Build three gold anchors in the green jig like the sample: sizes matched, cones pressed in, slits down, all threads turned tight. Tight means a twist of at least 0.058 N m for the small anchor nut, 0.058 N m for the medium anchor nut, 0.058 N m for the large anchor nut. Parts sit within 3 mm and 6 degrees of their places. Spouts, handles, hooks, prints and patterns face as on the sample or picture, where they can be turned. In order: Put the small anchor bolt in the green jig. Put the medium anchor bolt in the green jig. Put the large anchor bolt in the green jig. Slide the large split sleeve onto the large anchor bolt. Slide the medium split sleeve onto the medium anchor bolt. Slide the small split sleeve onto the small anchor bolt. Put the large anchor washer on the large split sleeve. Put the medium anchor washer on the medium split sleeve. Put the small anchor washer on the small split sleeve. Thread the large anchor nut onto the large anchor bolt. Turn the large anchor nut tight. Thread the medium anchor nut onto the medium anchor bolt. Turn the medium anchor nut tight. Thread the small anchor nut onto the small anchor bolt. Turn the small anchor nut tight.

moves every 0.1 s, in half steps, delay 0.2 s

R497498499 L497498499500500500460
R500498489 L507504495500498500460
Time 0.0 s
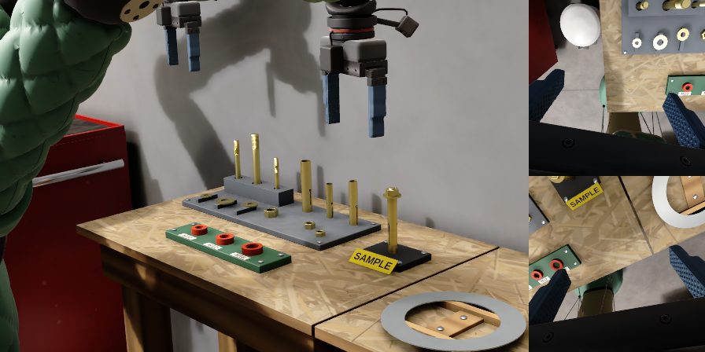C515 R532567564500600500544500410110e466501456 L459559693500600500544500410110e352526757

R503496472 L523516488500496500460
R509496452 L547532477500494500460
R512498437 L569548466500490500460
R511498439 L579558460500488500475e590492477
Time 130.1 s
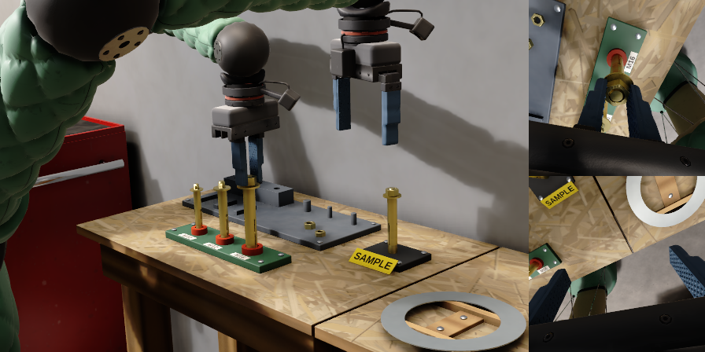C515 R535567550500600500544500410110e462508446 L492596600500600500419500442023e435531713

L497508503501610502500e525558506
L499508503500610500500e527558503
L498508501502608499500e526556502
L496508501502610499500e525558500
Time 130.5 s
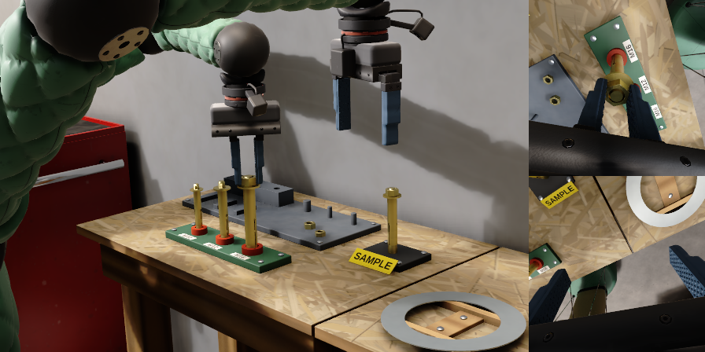C515 R535567550500600500544500410110e462508446 L492596600500600500401500515023e439541715

L498508501502612499500e522558503
L499510503500610500500e520554502
L499510503500608500500e519552500
L496510501500610500500e519554500
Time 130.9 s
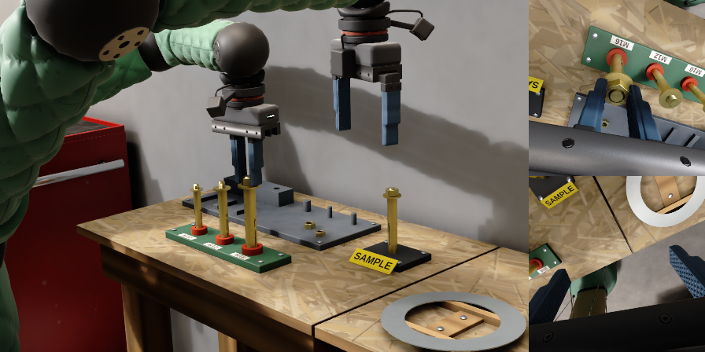C515 R535567550500600500544500410110e462508446 L492596600500600500440500580023e443550716

L498510501502610499500e518550498
L498510501500610500500e518550496
L499510503500602500500e516548497
L499514503500564500500e512538498
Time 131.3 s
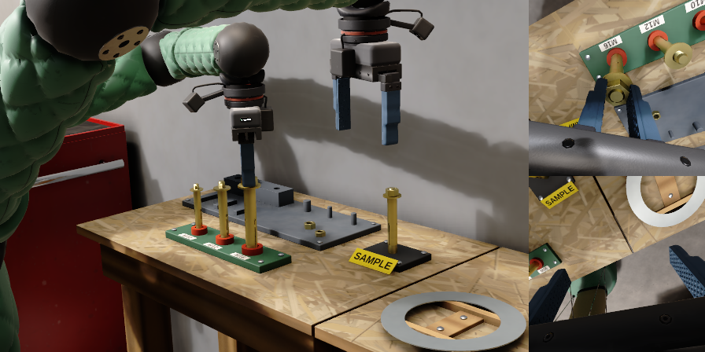C515 R535567550500600500544500410110e462508446 L492596600500600500515500599023e445558716

L498520501500526500500e508528499
L498528501e506524500
L498534501e504522501
Le504522501
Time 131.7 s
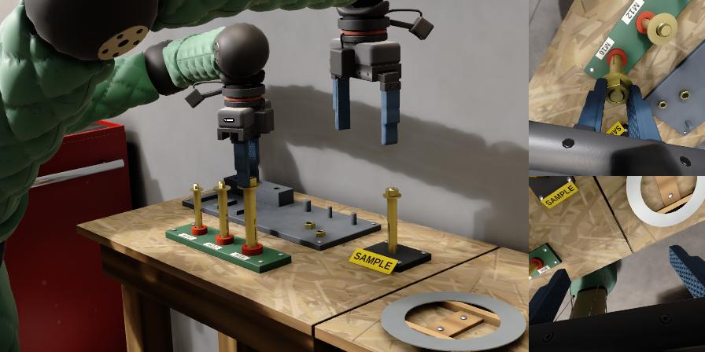C515 R535567550500600500544500410110e462508446 L492596600500600500542500591024e446561716

hold
L498520501
L498510501500504500500
L498508501500518500500
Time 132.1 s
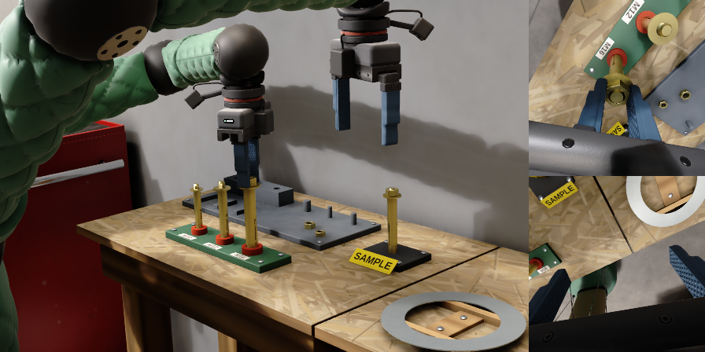C515 R535567550500600500544500410110e462508446 L492596600500600500542500591023e446561716

L498508501500530500500
L498508501502524499500
hold
hold
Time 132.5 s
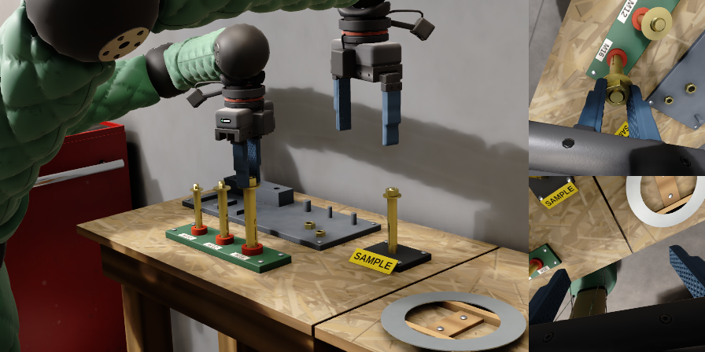C515 R535567550500600500544500410110e462508446 L492596600500600500554500584023e447563715

L498508501500504500500
L498508501500506500500
L498508501500508500500
L498508501500508500500
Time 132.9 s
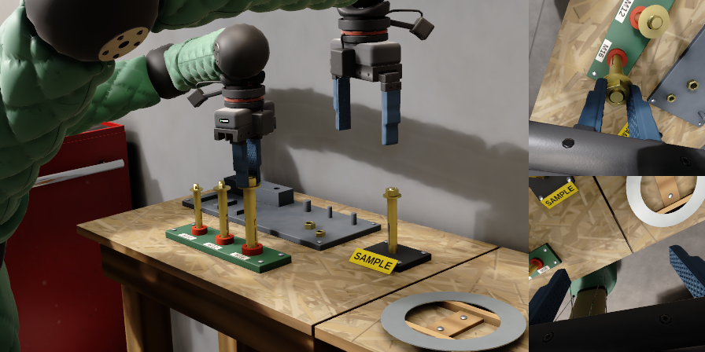C515 R535567550500600500544500410110e462508446 L492596600500600500556500583023e447563715

hold
hold
L498502501
L498498501500502500510
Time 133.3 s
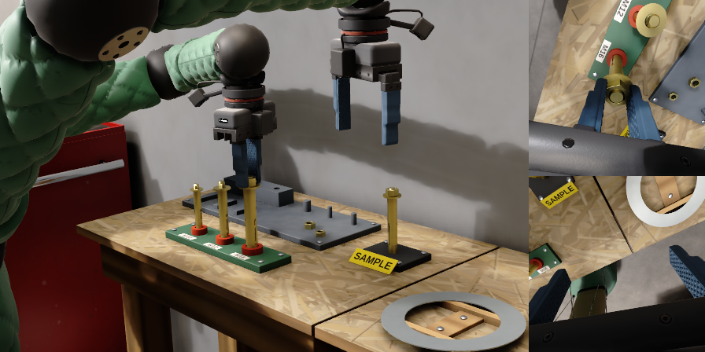C515 R535567550500600500544500410110e462508446 L492596600500600500559500581023e447563715

L498496501
hold
hold
L496496501
L496488501
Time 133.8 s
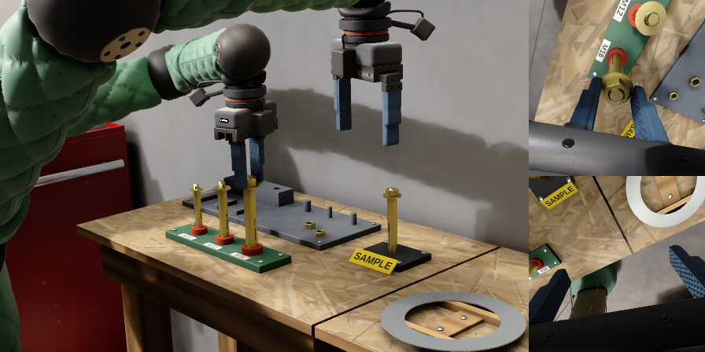C515 R535567550500600500544500410110e462508446 L492596600500600500559500581033e447563715

L496478501
L498474501
L498476501
Le501496497
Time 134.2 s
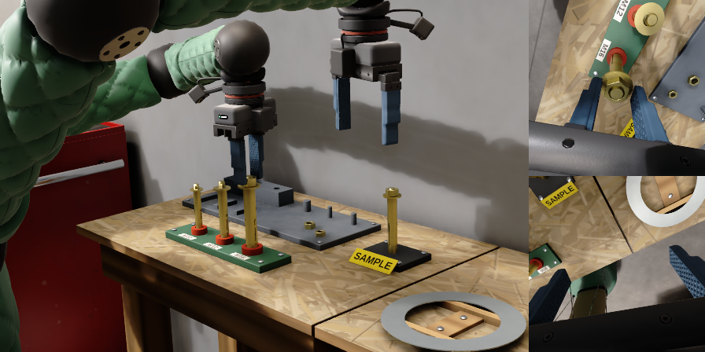C515 R535567550500600500544500410110e462508446 L492593600500600500559500581033e447562715

hold
hold
L496496501500500500467
hold
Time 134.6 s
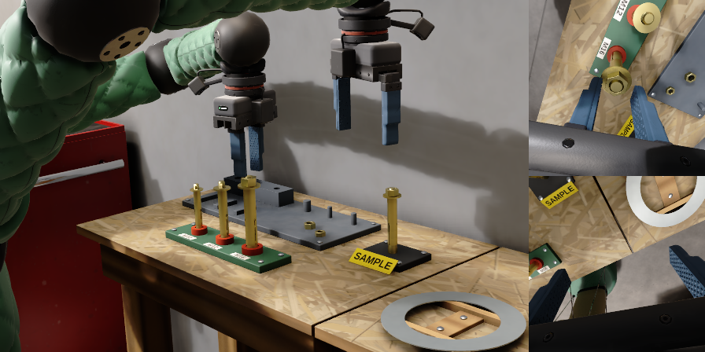C515 R535567550500600500544500410110e462508446 L492591600500600500559500581033e446560715

hold
hold
L498500501
L498504501
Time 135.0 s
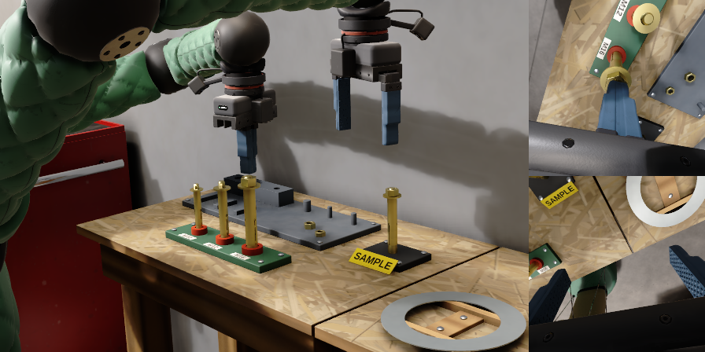C515 R535567550500600500544500410110e462508446 L492591600500600500559500581000e446560715

L496508501
L496510501
L496512501
L498514501
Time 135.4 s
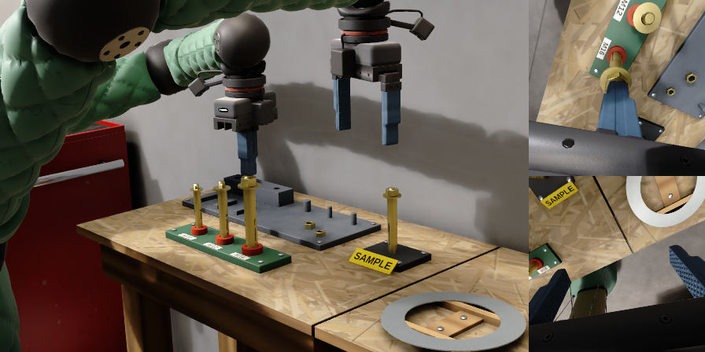C515 R535567550500600500544500410110e462508446 L492593600500600500559500581000e446561715

L498520501
L498526501
L498530501
L498532501
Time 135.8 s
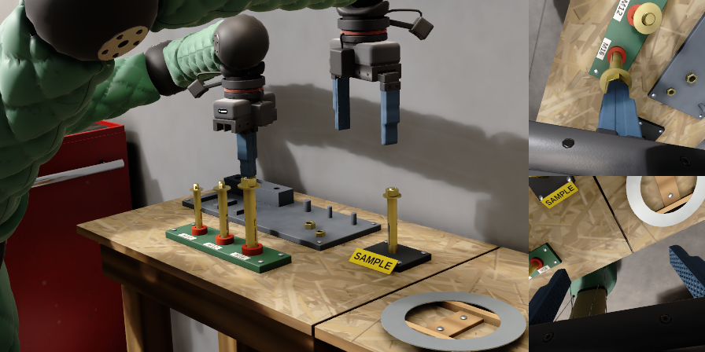C515 R535567550500600500544500410110e462508446 L492593600500600500559500581000e447561715

L498530501
L498520501
L498510501
L498500501
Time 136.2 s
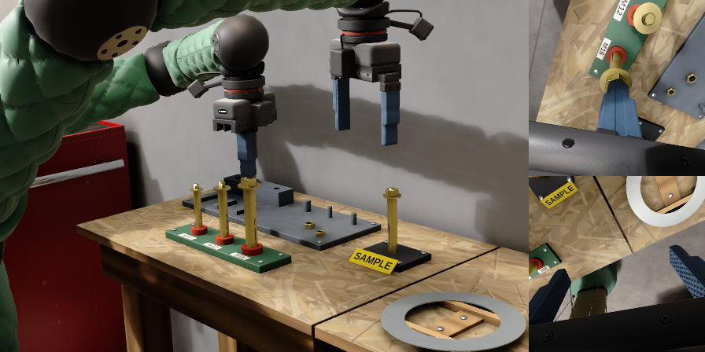C515 R535567550500600500544500410110e462508446 L492593600500600500559500581000e447562715

L496490501
L496488501
Le501496497
hold
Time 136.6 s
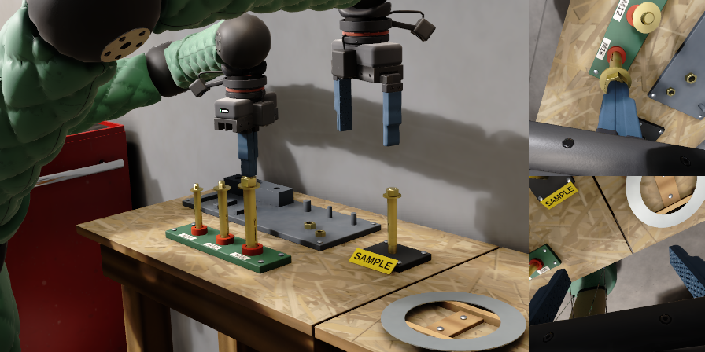C515 R535567550500600500544500410110e462508446 L492592600500600500559500581000e447561715

hold
L499480503499484498500
L505466509500466500533
L517474524500444500500e489478506
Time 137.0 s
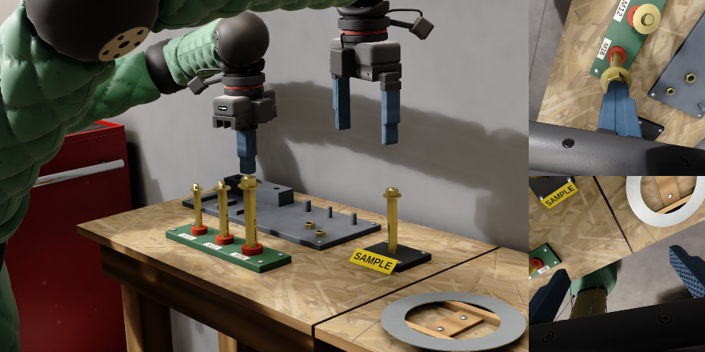C515 R535567550500600500544500410110e462508446 L492590600500600500556500583000e446559715

L532496542500426500500e483484517
L543518557499410498500e479494524
L550530563500400500500e479500526
L550534563500398500500e484506522
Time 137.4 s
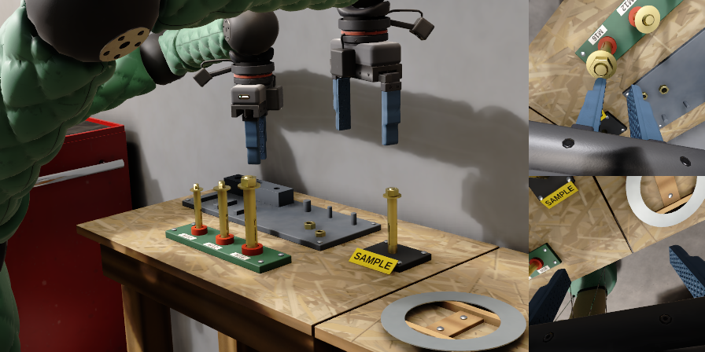C515 R535567550500600500544500410110e462508446 L498589608500600500509500600033e442555719

L549536561500396500500e486506520
L548540559501396497500e489508517
L546546558502394499500e492510513
L539556550500394500500e496518512
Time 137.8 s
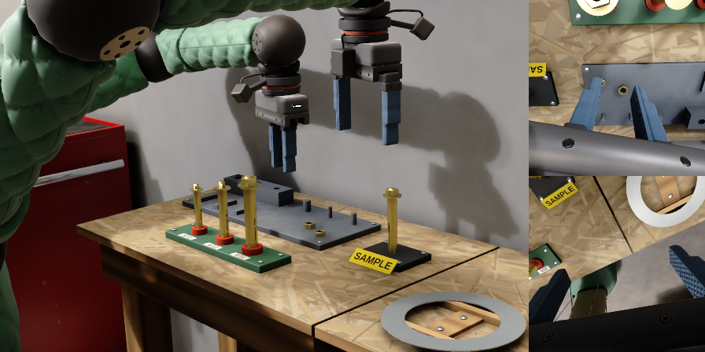C515 R535567550500600500544500410110e462508446 L509597620500600500440500580033e438555724

L532568544499396498500e499522509
L521574531499400498500e502524506
L513568519499410498500e508524499
L505554509500434500500e508522499
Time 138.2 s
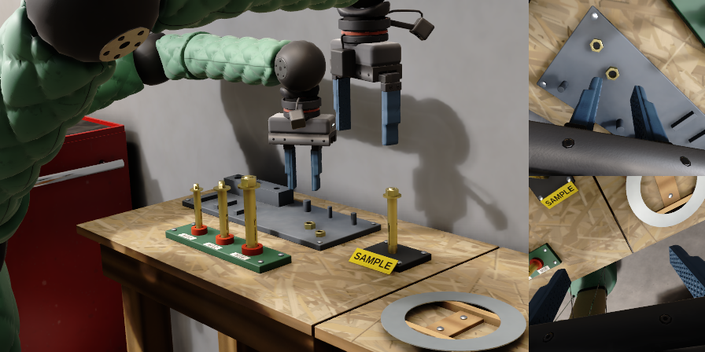C515 R535567550500600500544500410110e462508446 L516611629500600500402500518033e436557727

L499536503500462500500
L496518499500482500500
hold
hold
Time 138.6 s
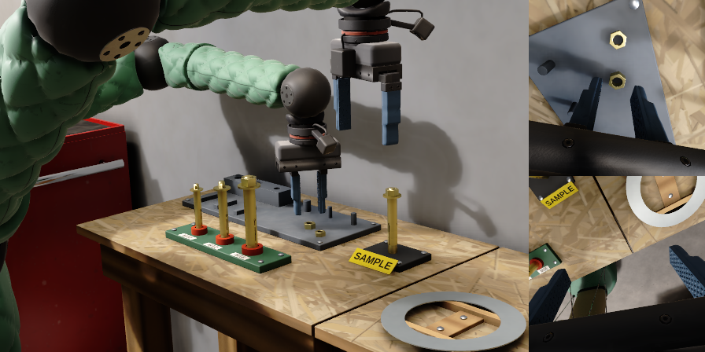C515 R535567550500600500544500410110e462508446 L517620630500600500401500484033e436560727

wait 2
L499508503
L499518503500498500500
L498522501
L496518501
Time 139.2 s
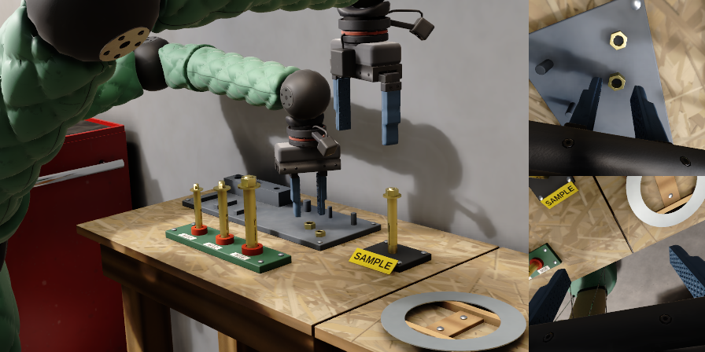C515 R535567550500600500544500410110e462508446 L517621630500600500401500484033e436561728

L496514501
L496510501
L498504501
hold
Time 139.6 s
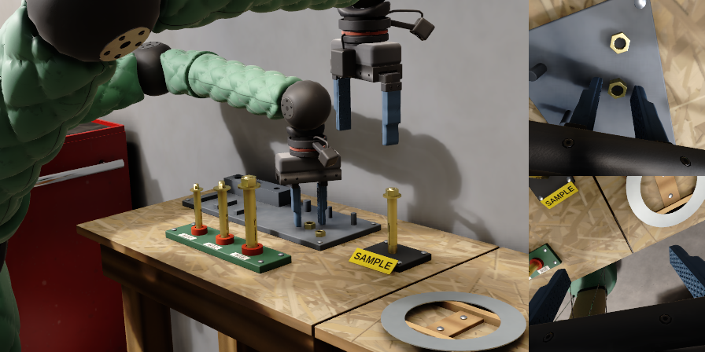C515 R535567550500600500544500410110e462508446 L517625631500600500401500483033e437563728

L498496501501500497467
hold
L496496501500500500500
hold
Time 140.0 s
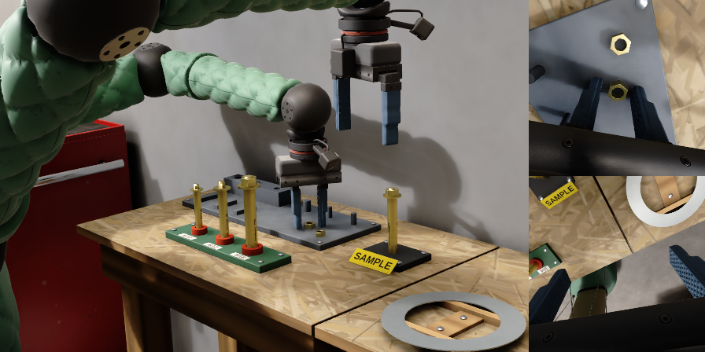C515 R535567550500600500544500410110e462508446 L517626631500600500401501483033e437563728

L498498501
hold
hold
hold
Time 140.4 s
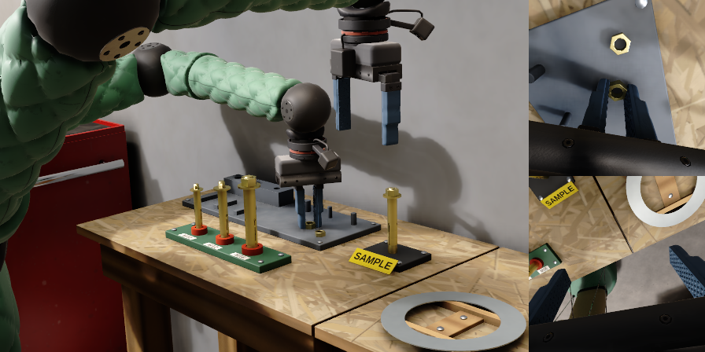C515 R535567550500600500544500410110e462508446 L517626631500600500401500483018e437563728

L496478499500478500500
L494456500500454500500e499472492
L488434496499426498500e495456491
L480428492499406498500e492448490
L468426488500396500500e488442489
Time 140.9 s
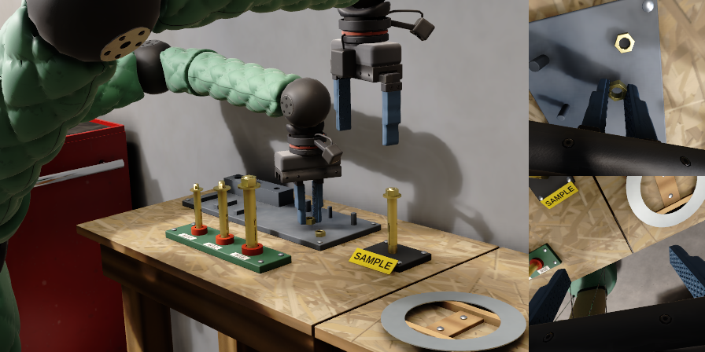C515 R535567550500600500544500410110e462508446 L517621630500600500407500463018e435557727

L459432485500394500500e484442491
L449442482498396501500e482444491
L443448477498392501500e478440493
L438456475498394501500e480444490
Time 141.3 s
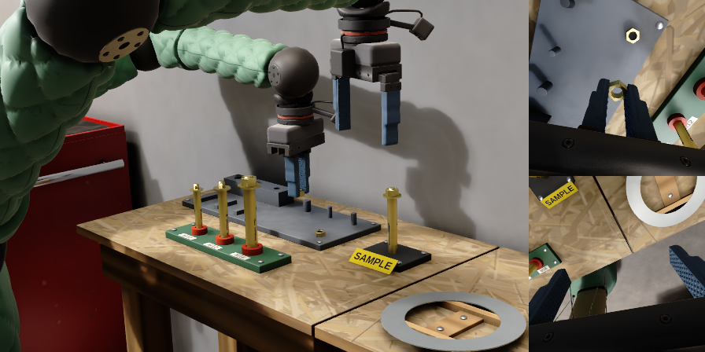C515 R535567550500600500544500410110e462508446 L510607627501600501457501410018e431543726

L434460474500394500500e476440487
L434462474500394500500e474438486
L434462474500394500500e471434483
L434462474498396501500e469432479
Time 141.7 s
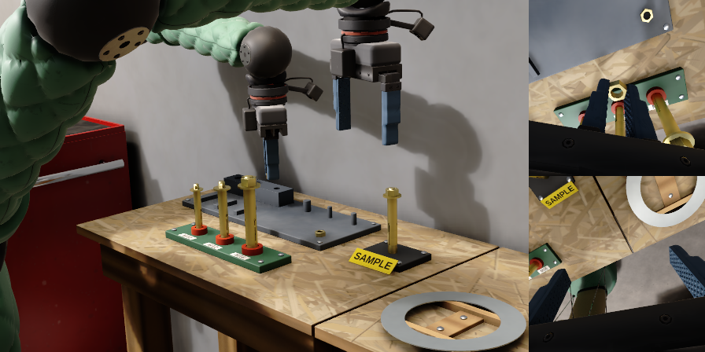C515 R535567550500600500544500410110e462508446 L498598622501600501531500405018e424529724

L434466474498398501500e467432478
L440480474498400501500e470438474
L450500479500412500500e479452476
L469516490500436500500e493474481
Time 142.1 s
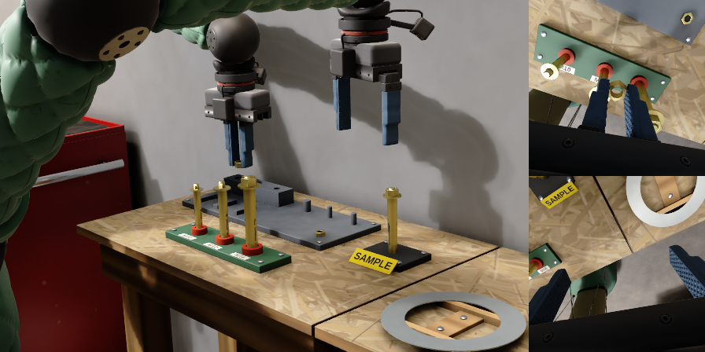C515 R535567550500600500544500410110e462508446 L485591617500600500587500451018e415514720

L486522496500460500500e504490488
L496518501500482500500
L498504501500494500500
hold
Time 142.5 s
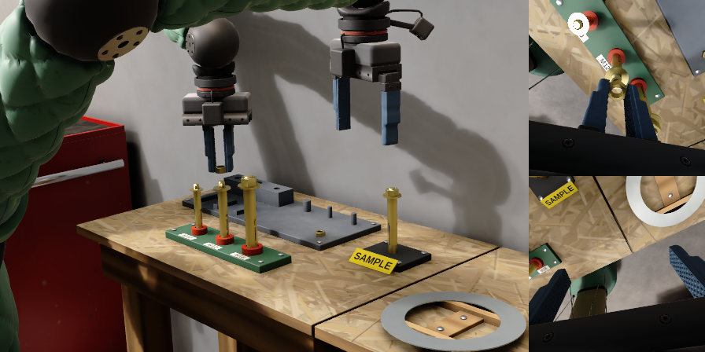C515 R535567550500600500544500410110e462508446 L480595614500600500600500490018e413509717

hold
hold
L496500501499494498500
L496504501499488498500
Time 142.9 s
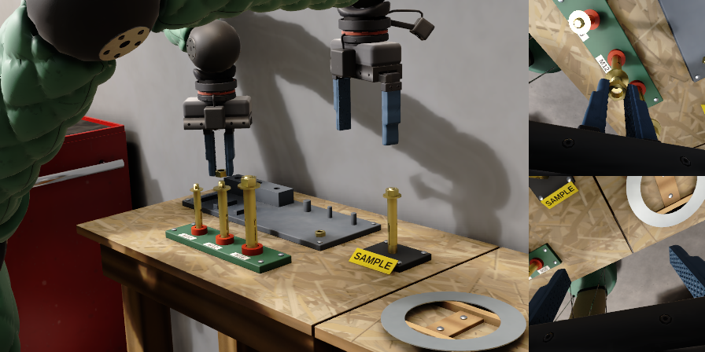C515 R535567550500600500544500410110e462508446 L480595614500600500600500491018e413509717

L496508501500486500500
L498508501500486500500
L498508501500486500500
L496506499500488500500
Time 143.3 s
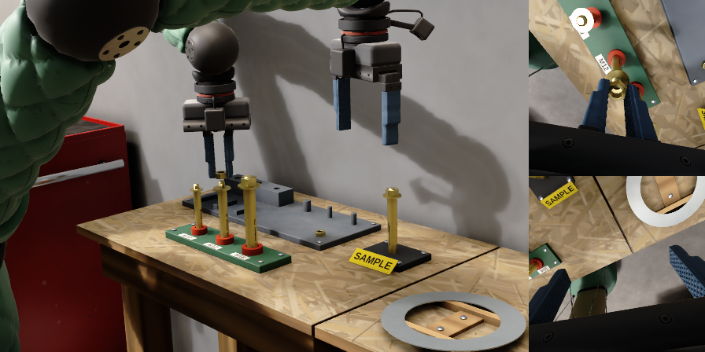C515 R535567550500600500544500410110e462508446 L480597614500600500600500499018e413508717

L496506499
L496504501500502500500
L498504501500524500500
L498504501500550500500e522534514
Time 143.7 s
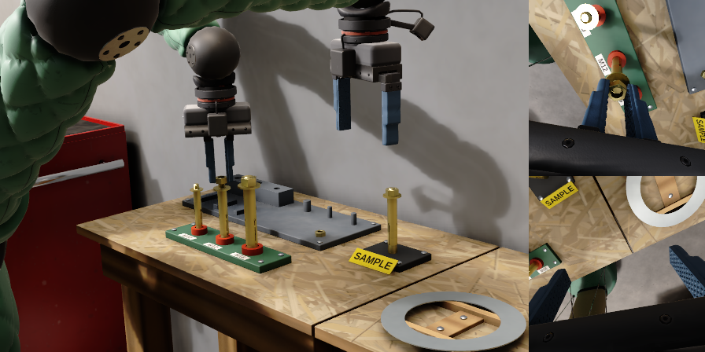C515 R535567550500600500544500410110e462508446 L480598614500600500600500506018e414508716

L496504501500578500500
L496504501500600500500e531562527
L496504501500610500500
L496504501500610500500e531564523
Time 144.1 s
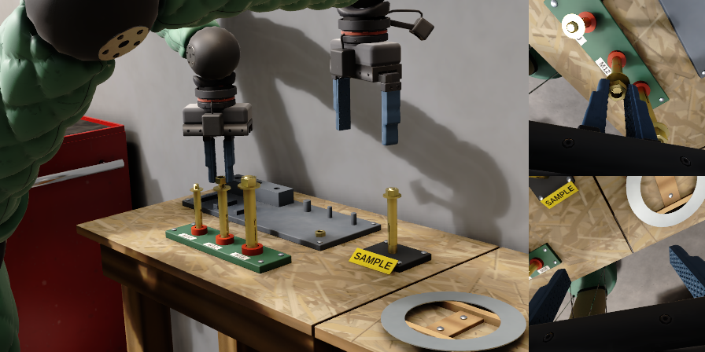C515 R535567550500600500544500410110e462508446 L480598614500600500594500465018e417516720

L496504501500610500500
L496504501500612500500e530564519
L496504501500612500500
L496504501500614500500e528562514
